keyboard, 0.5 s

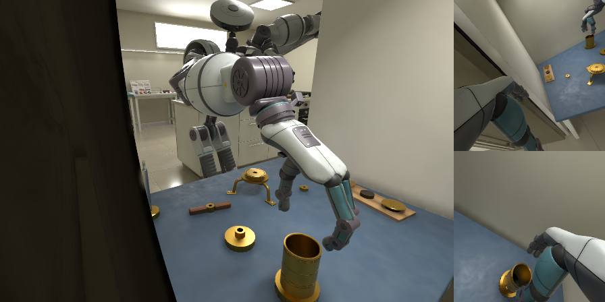R 140 232 322, 1 100 2, 53 2 -85, 84, tips 22 6 153, 34 110 155, 9 110 154. L 242 38 1154, 0 100 0, -72 0 69, 119, tips 21 13 152, 30 -130 154, 6 -130 154. Base. Camera 398, 0 33 95, 100 -1 0

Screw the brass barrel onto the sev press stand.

R> f8 s2
